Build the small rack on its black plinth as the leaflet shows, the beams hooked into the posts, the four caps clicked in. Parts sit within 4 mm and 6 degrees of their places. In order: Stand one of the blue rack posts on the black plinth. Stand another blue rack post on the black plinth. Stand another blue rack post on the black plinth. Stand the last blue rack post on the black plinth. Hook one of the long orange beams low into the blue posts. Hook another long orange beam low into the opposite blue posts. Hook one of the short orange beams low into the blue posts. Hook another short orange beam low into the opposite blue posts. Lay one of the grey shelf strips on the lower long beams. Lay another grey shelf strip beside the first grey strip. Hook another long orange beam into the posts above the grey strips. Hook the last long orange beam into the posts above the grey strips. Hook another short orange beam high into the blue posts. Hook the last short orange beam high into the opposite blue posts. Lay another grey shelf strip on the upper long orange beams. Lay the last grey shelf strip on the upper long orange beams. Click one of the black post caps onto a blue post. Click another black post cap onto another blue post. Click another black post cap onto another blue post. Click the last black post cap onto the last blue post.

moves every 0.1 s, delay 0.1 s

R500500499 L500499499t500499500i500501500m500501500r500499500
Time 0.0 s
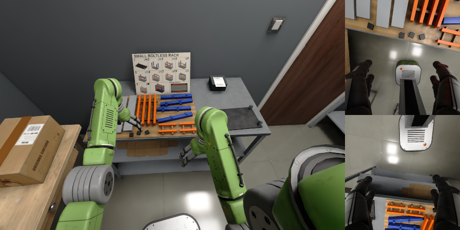C551 R529654314500600500403500477126t518426647i518574647m482574647r482426647e547618244 L443654348500600500597500523126t518574647i518426647m482426647r482574647e447607273 E487551

R499502502t500506500i500494500m500494500r500506500 L503501500500496500500t500494500i500506500m500506500r500494500
R498505506t500512500i500489500m500489500r500511500 L508505502500490500500t500488500i500512500m500512500r500488500
R498508508i500489500m500489500r500511500 L515510505500481500500t500488500i500512500m500512500r500488500
R498509510t500509499i500489499m500489499r500511499 L522513508500472500500t500491500i500511500m500511500r500489500
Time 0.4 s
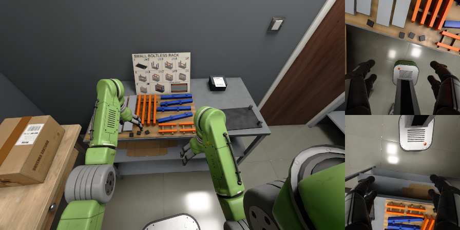C551 R528656316500600500403500477111t518437647i518564647m482564647r482436647e547620247 L446656350500600500593500538110t518563647i518437647m482437647r482563647e448608275 E487551

R497511511t500506500i500489500m500489500r500511500 L527516509500467500500t500494500i500511500m500511500r500489500
R496512511t500505500i500489500m500489500r500511500 L529517508501465500500t500495500i500511500m500511500r500489500
R494513509501499500500t500506500i500488500m500488500r500512500e498507509 L527516506501468500500t500495500i500511500m500511500r500489500e505510503
R492515505501497500500t500507500i500489500m500489500r500511500 L522513505501474500500t500494500i500511500m500511500r500489500
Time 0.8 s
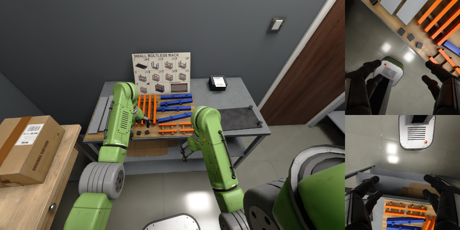C551 R526661321500600499403500477091t518444647i518551647m482551647r482449647e545624250 L458664354500600499563500578090t518556647i518449647m482449647r482551647e453613278 E487551

R489518499501495499500t500508500i500489500m500489500r500511500e500505500 L516509503501480500500t500493500i500511500m500511500r500489500
R486521493500493499500t500508500i500488500m500488500r500512500 L512506502501485500500t500492500i500511500m500511500r500489500
R483528486500491499500t500508500i500488500m500488500r500512500 L507503501500491499500t500491500i500512500m500512500r500488500
R482536482501489498500t500509500i500488500m500488500r500512500 L502501499500497499500t500491500i500512500m500512500r500488500
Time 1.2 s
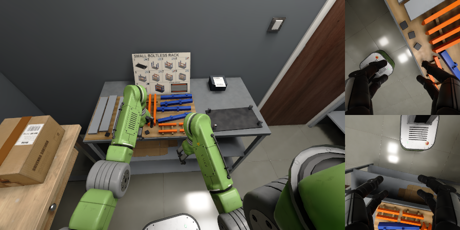C551 R520672319502600499406502467068t518454647i518538647m482538647r482462647e546628249 L464667355500600500543500590069t518547647i518462647m482462647r482538647e455615280 E487551

R485543479501489497500t500509500i500495500m500495500r500505500 Lt500491500i500512500m500512500r500488500
R490546477501490498500t500510500i500495500m500495500r500505500 Lt500490500i500505500m500505500r500495500
R496548477501492498500t500512500i500496500m500496500r500504500 L500499499t500488500i500505500m500505500r500495500
R501548477500494498500t500503500i500494499m500494499r500506499 Lt500488500
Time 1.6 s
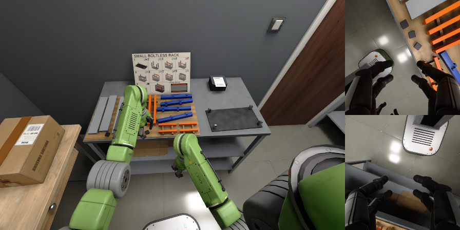C551 R516692310507600501412506453049t518466647i518530647m482530647r482470647e550636243 L464667355500600500543500590047t518534647i518471647m482471647r482529647e455615279 E487551

R505549478500495498500t500511497i500479494m500479494r500521494 Lt500496499i500509498m500509498r500491498
R508549479501496499500t500504500i500499500m500499500r500501500 Lt500489497i500520494m500520494r500480494
R511549479501497499500t500510498i500491498m500491498r500509498 Lt500497499i500503499m500503499r500497499
R514548480501498498500t500499502i500510503m500510503r500490503 Lt500498500i500494501m500494501r500506501
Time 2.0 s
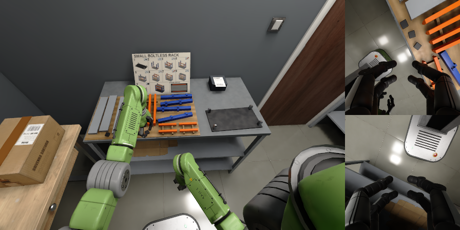C551 R519714301510600501415509447031t518474646i518521645m482521645r482479645e555640236 L464667355500600500543500590022t518523645i518485644m482485644r482515644e455615279 E487551

R515548480501499498500
R516547480501499498500t500496501 Lt500502501
R518547480t500499500
R519547479501500498500
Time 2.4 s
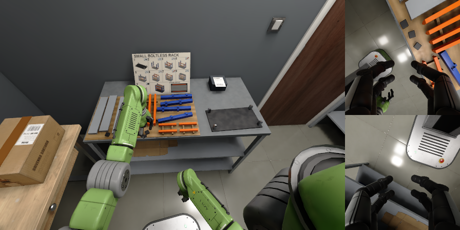C551 R526735293513599502417512446039t518472647i518527647m482527647r482473647e558643233 L464667355500600500543500590036t518526646i518474646m482474646r482526646e455615280 E487551

R520547479
R520546479501500498500
R520544478501501498500
R520544478502501498500
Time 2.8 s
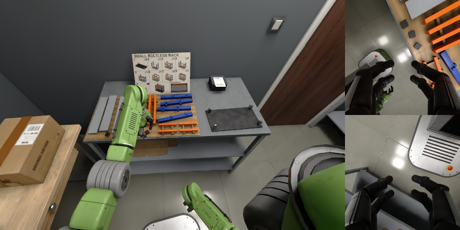C551 R535755284517599503417516447040t518472647i518528647m482528647r482472647e558645232 L463667356500600500543500590036t518526647i518474646m482474646r482526646e455615280 E487551

R520543478
R519540479501501499500
R516534481501501498500
R513528484
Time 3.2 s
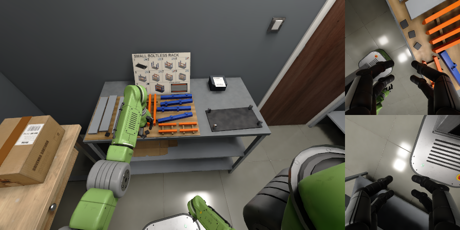C551 R543773275519598504416519448040t518472647i518528647m482528647r482472647e555648237 L463667356500600500543500590036t518526647i518474646m482474646r482526646e455615280 E487551

R510521488500500499500
R507514491
R504508494
hold
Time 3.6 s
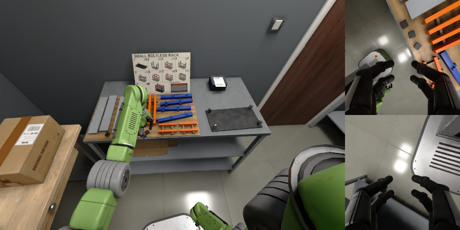C551 R547780271520598504417519448040t518472647i518528647m482528647r482472647e552650241 L464667355500600500543500590036t518526647i518474646m482474646r482526646e455615280 E487551

hold
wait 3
L499499498
hold
hold
